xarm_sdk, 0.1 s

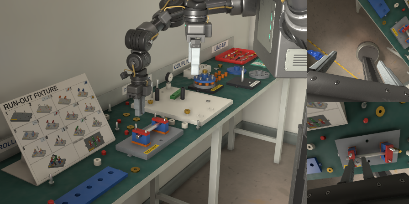R 573 -78 125, 0 0 -100, -48 -88 0, 21. L 400 330 442, 0 0 -100, 0 -100 0, 110. Base. Camera 487 1482 781, 2 -93 -37, -100 -2 0
right.set_servo_cartesian([573.3, -77.7, 125.5, -179.9, 0.3, -28.7])
right.set_gripper_position(160)
left.set_servo_cartesian([400.0, 330.2, 441.8, -180.0, 0.0, 0.0])
left.set_gripper_position(850)
base.move(0.0, 0.0, 0.0)

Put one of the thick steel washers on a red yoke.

right.set_servo_cartesian([588.0, -59.2, 108.3, -179.6, -0.1, -32.2])
right.set_gripper_position(1)
left.set_servo_cartesian([400.2, 330.0, 441.8, -180.0, 0.0, 0.0])
